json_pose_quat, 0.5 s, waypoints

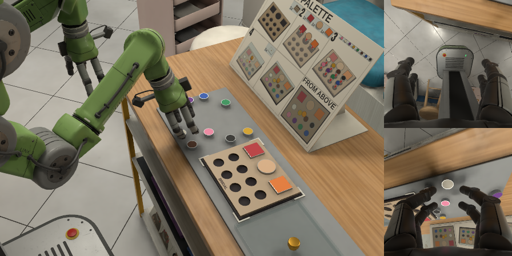R 467 -133 49, 31 -14 -94, 40 91 0, 44, tips 18 -29 147, 18 31 147, -18 30 147, -18 -31 146. L 305 89 110, 0 0 -100, 0 -100 0, 126, tips 18 74 147, 18 -74 147, -18 -74 147, -18 74 147. Base. Camera 44 -822 803, 39 61 -69, 84 -55 -2
{"right": {"position": [0.467, -0.133, 0.049], "rotation": [0.168, 0.203, 0.964, -0.036], "gripper": 0.044, "thumb": [0.018, -0.029, 0.147], "index": [0.018, 0.031, 0.147], "middle": [-0.018, 0.030, 0.147], "ring": [-0.018, -0.031, 0.146]}, "left": {"position": [0.305, 0.089, 0.110], "rotation": [0.000, 1.000, 0.000, -0.001], "gripper": 0.126, "thumb": [0.018, 0.074, 0.147], "index": [0.018, -0.074, 0.147], "middle": [-0.018, -0.074, 0.147], "ring": [-0.018, 0.074, 0.147]}, "base": [0.000, 0.000, 0.000]}

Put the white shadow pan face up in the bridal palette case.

{"right": {"position": [0.467, -0.133, 0.036], "gripper": 0.028, "thumb": [0.018, -0.021, 0.146], "index": [0.018, 0.020, 0.145], "middle": [-0.018, 0.019, 0.145], "ring": [-0.018, -0.021, 0.145]}}
